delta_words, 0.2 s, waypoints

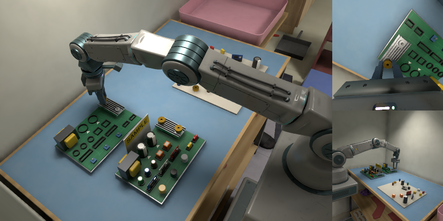R -277 710 683, 0 100 0, 8 0 -100, 24. Base. Camera 774, -5 76 65, 100 6 0

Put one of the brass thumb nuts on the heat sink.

R right 0 cw 2 close 3 B500500500
